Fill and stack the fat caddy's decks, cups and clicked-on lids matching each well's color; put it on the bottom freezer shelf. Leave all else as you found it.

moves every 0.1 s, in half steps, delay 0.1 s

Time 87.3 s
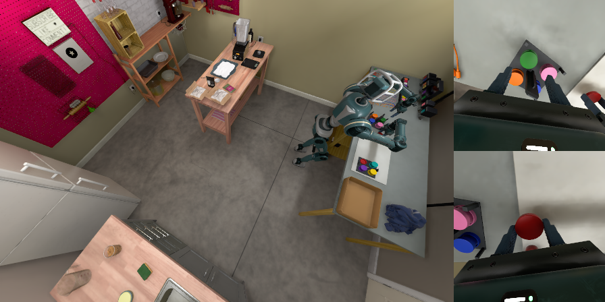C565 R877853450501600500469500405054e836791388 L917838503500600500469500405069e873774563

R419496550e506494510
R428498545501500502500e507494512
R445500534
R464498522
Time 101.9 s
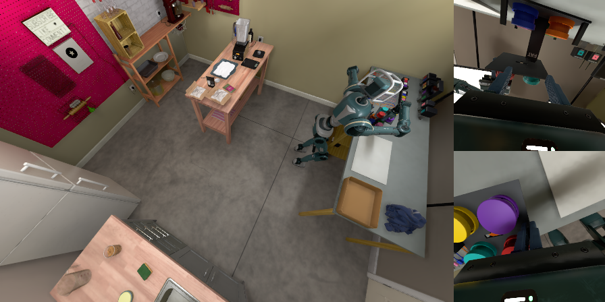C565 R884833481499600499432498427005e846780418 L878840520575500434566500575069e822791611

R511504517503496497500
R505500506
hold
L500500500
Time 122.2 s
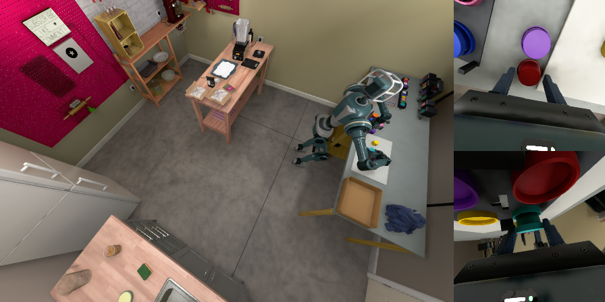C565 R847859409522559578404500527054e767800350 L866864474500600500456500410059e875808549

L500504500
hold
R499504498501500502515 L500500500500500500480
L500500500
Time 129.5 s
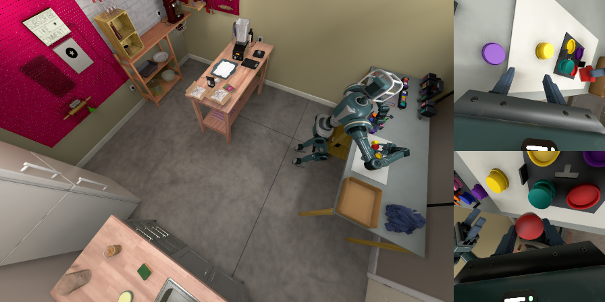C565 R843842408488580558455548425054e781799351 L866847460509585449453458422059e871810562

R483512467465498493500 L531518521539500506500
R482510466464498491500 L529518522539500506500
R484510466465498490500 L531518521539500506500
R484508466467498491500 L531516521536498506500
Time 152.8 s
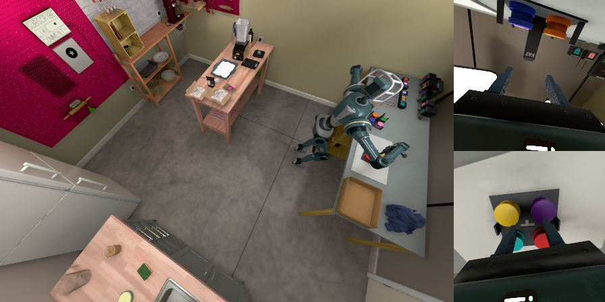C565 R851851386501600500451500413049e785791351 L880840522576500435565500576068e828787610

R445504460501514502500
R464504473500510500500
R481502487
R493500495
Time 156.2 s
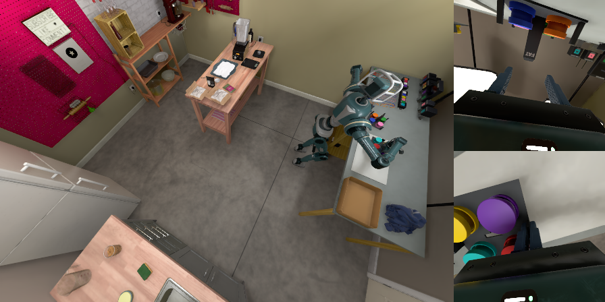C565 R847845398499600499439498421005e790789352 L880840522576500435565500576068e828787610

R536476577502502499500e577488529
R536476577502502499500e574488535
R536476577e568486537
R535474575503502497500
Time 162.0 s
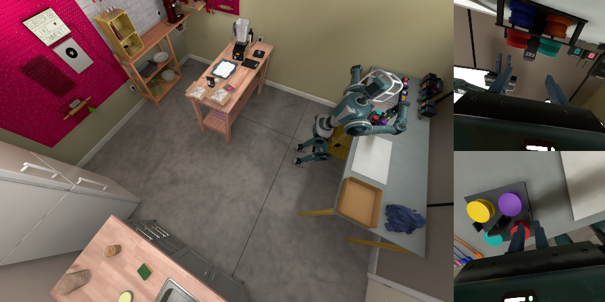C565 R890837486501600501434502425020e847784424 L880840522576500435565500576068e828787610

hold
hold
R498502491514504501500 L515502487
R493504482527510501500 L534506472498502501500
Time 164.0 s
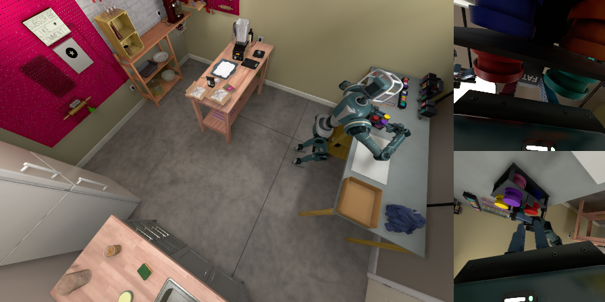C565 R885832466514554583409541489023e820816375 L903844501575500433567500575039e822828600

R498482470534518506500 L500484500
R498480470534520506500 L500468500500498500500
R498476470534520506500 L496444495499496498500
R500474472532520504500 L487436485499492498500
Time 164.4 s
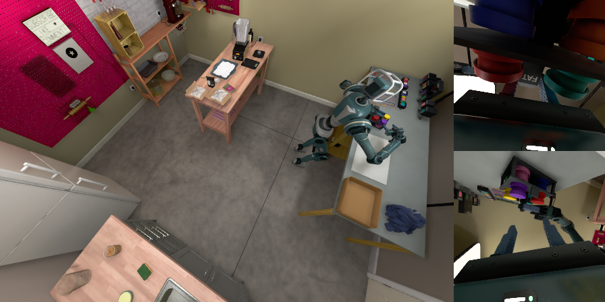C565 R885828460525534591408537511056e810823370 L903842502575501434566500575039e824826601

R501474470531522503500 L475448467499490498500
R501472467531524503500 L461472447499490498500
R502468465530526501500 L453490435497490497500
R502466465527526501500 L452498433497490497500
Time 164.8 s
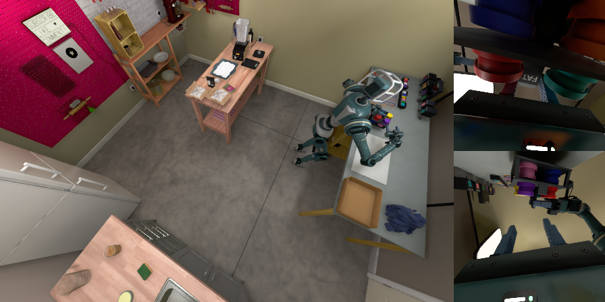C565 R885823454539513591411530534056e800829368 L899833496580501440560500580039e829825599

R503464466527528501500 L450502435499492498500
R504460465527528501500 L450502435499492498500
R504460465524530501500 L455502441497494500500
R504458465520532502500 L462502448497494500500
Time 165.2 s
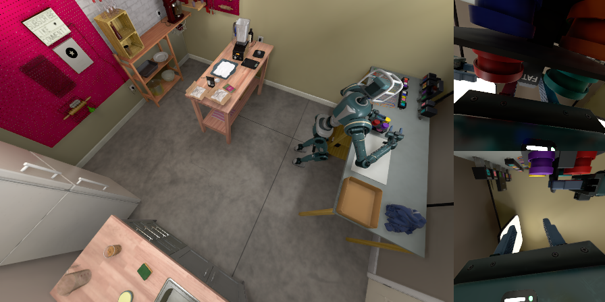C565 R886815446557496582420520556056e790832366 L888834482584501446554500584039e829842585

R506456466515534503500 L471502462499496498500
R504452468515534503500 L478500474499498498500
R504450465514536501500e504392452
R506450461513538503500e506406466 L496496495499500498500
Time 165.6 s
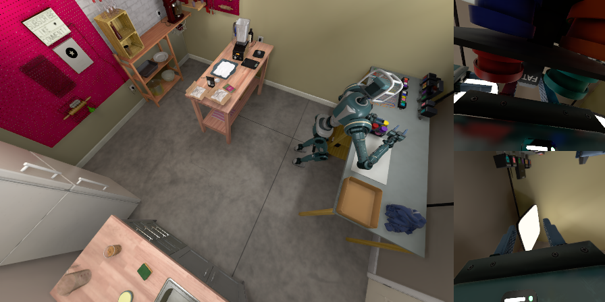C565 R887806439575488565436511576056e787820358 L882835473586500449551500586039e827851574

R506454461508538506500
R505454462505538509500
R506454464502538512500
R506456466500536513500
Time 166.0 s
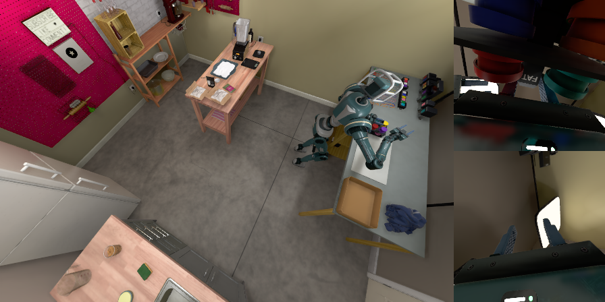C565 R888795431590487541459503591056e789802353 L881835473586500449551500586039e826852573

R504456465499536514500
R503456466499536514500
R501460470499532511500 L498494501
R501466476499526508500 L498494501499498498500
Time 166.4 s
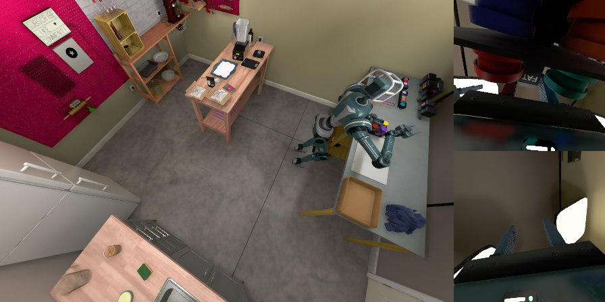C565 R889786423599496516484500599056e794792353 L881835473586500449551500586039e826852573

R500480484500516506500
hold
L500498500
hold
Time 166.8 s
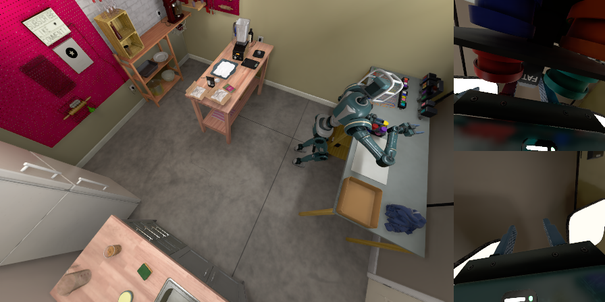C565 R889781420600500503497501600056e797788354 L881834473587500450550501587039e826852573

R500498500 L500494500
R500490500e500490500 L500486500e507488502
R498474501e500474500 L500470500e507470502
R498456501e500458500 L498452501e503458500
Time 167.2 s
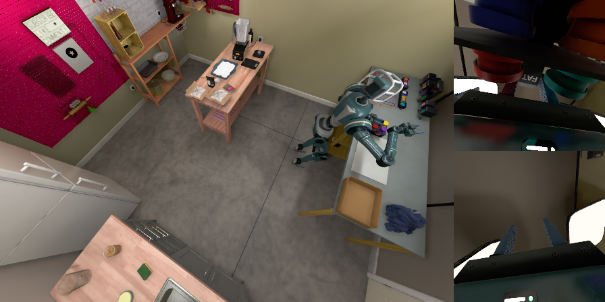C565 R890780420600500503497500600056e797787354 L881834473587500450550501587039e827851573

R497446500e500452500 L497442500e502456499
R499446498e500452500 L499444498e503456497
R500450500e500454500 L500446500e502456499
R500458500e501458502 L500454500e500458500
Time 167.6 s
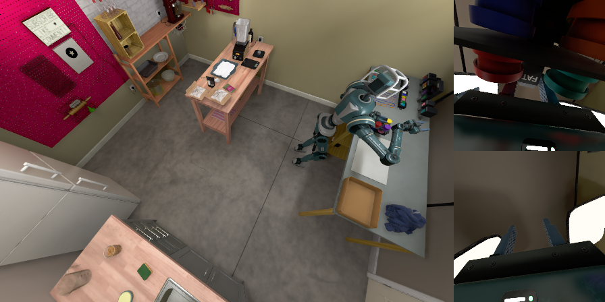C565 R890770420600500504496500600056e797778354 L881823473587500450550501587039e827842573

R498470501e500464500 L498466501e495458504
Re500480500 Le493472504
hold
L500496500
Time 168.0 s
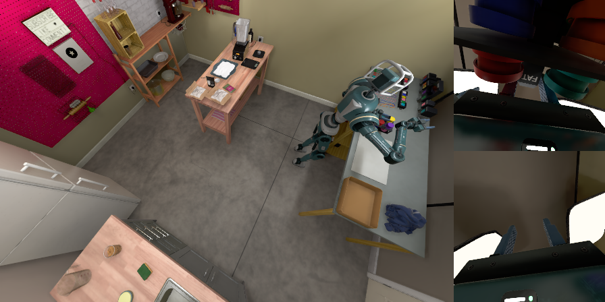C565 R890764420600500503497500600056e797770354 L881817473587500450550501587039e827834573

hold
hold
hold
B499499496
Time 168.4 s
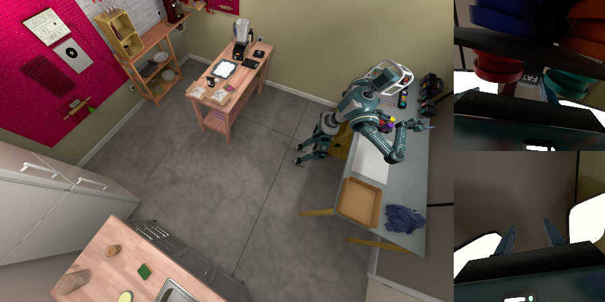C565 R890764420600500504496500600056e797771354 L881817473587500450550501587039e827834573

R499498498 B496496488
B493493478
B490490469
B488488461
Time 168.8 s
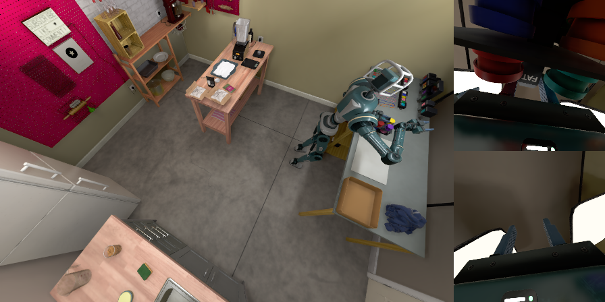C565 R884764414600500499501500600056e791771353 L878817467584500446554501584039e828834570

B485486454
B483484446
B480482439
B478480433
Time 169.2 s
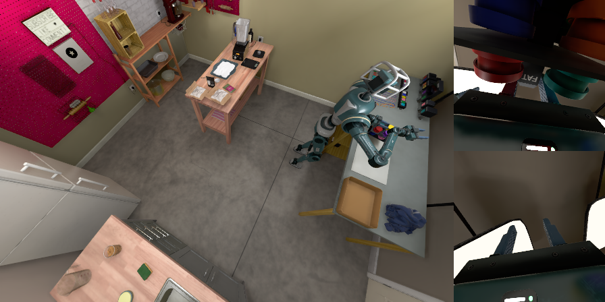C565 R865764395599500485515500599056e766771348 L867817448576500435565501576039e831834559

L497496500 B477478429
B476477425
B474477420
B473476418
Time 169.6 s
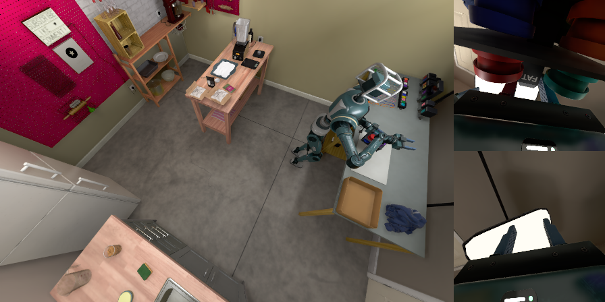C565 R831764371593500464536500593056e725771347 L844817423560500420580501560039e833834539

B472475416
B472475416
B472476417
L500494503499500498500 B473476418
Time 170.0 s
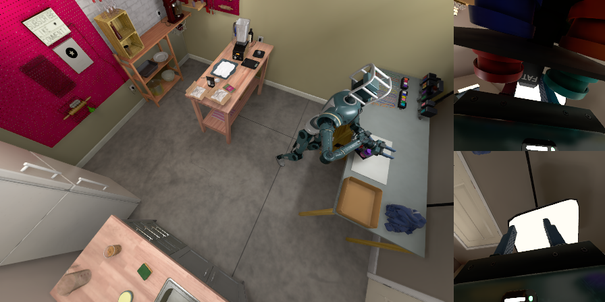C565 R786764355582500442558500582056e678771357 L812817401539500408592501539039e830834517

B474477420
B475478423
B476479427
B478480433
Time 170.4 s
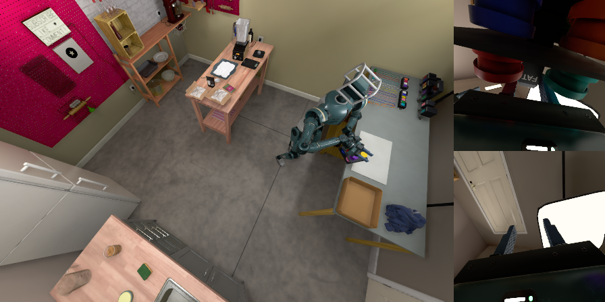C565 R742764349566500425575500566056e637771377 L778817389516500401599500516039e822834497

L501496502499500498500 B480481439
B483483445
B485485452
B488488461
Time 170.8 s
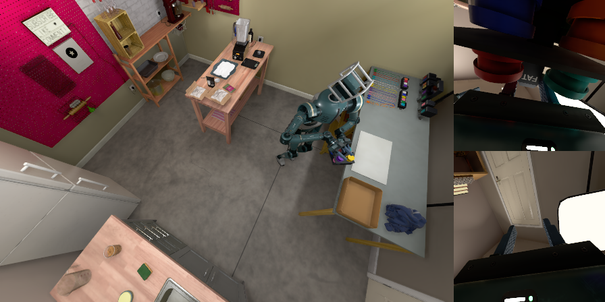C565 R708764352552500414586500552056e608771399 L751817385498500400600500498039e813834483

B490491469
B493493477
B495496486
B499498494
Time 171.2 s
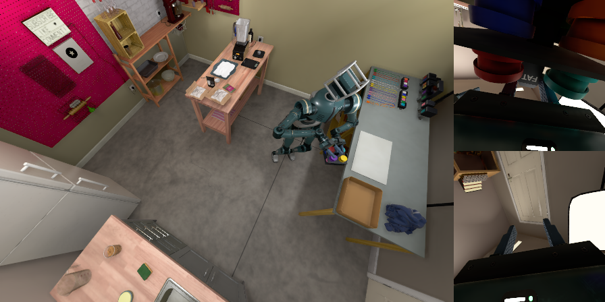C565 R693764356544500410590500544056e595771413 L737817385490500401599500490039e807834476

B503498494
R503500500 B507496487
B512493477
B516490468
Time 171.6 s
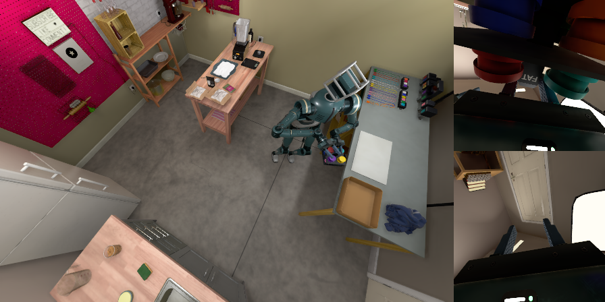C565 R688764355541500409591500541056e593771414 L734817382487500401599500487039e806834473

B521487460
B525484452
B528482445
B531480438
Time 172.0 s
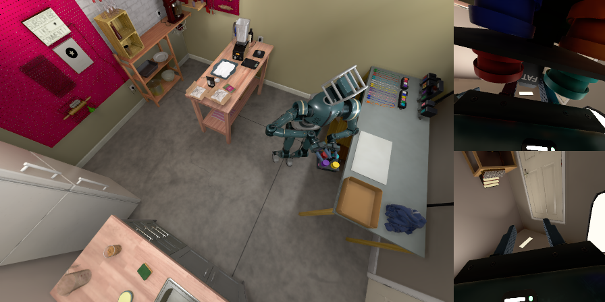C565 R667764348530500405595500530056e581771419 L715817369475500403597500475039e799834452

B534478432
L498496501 B537476427
B539474423
B540473420
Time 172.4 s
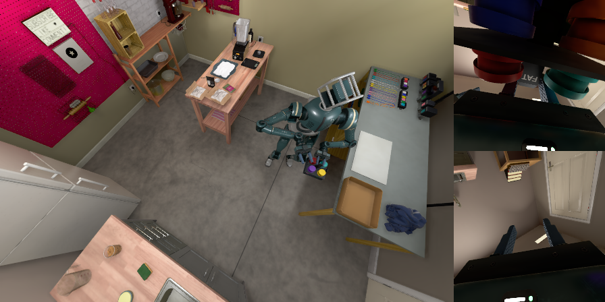C565 R631764343510500400600500510056e561771429 L683817354455500410590500455039e782834419

B541472417
B542472416
B542472416
B541472417
